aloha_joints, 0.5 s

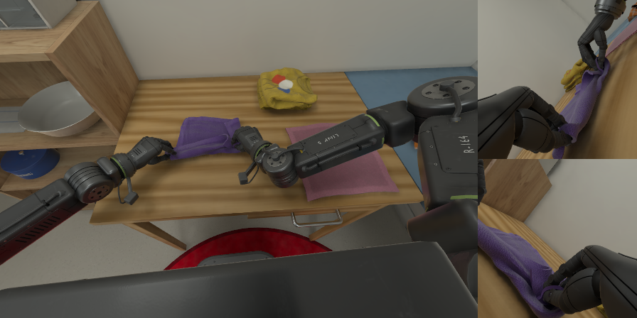R joints 87 39 -122 131 -11 -68 112, 467 -34 812, 45 26 -85, 81 29 52, 0, tips 15 33 104, 22 43 106, 2 43 107, -11 39 102, -23 40 92. L joints 5 67 -31 127 49 -13 3, 450 165 812, 46 -37 -81, -53 62 -58, 0, tips 13 -32 106, 20 -46 106, 4 -42 107, -11 -38 102, -23 -40 92. Torso joints 605. Base. Head -6 57. Camera 122 -6 1265, 54 -5 -84, -10 -100 0
[0.092, 1.177, -0.538, 2.222, 0.861, -0.223, 0.050, 0.00, 0.013, -0.032, 0.106, 0.020, -0.046, 0.106, 0.004, -0.042, 0.107, -0.011, -0.038, 0.102, -0.023, -0.040, 0.092, 1.522, 0.675, -2.137, 2.284, -0.191, -1.180, 1.960, 0.00, 0.015, 0.033, 0.104, 0.022, 0.043, 0.106, 0.002, 0.043, 0.107, -0.011, 0.039, 0.102, -0.023, 0.040, 0.092, 0.605, 0.000, 0.000, 0.000, -0.100, 1.000]

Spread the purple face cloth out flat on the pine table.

[0.092, 1.178, -0.538, 2.222, 0.861, -0.223, 0.051, 0.00, 0.016, -0.061, 0.092, 0.016, -0.029, 0.099, 0.004, -0.032, 0.101, -0.011, -0.038, 0.102, -0.023, -0.040, 0.092, 1.532, 0.680, -2.131, 2.293, -0.176, -1.180, 1.953, 0.35, 0.012, 0.019, 0.104, 0.018, 0.060, 0.105, 0.004, 0.060, 0.105, -0.011, 0.059, 0.102, -0.023, 0.060, 0.092, 0.604, 0.000, 0.000, 0.000, -0.100, 0.998]
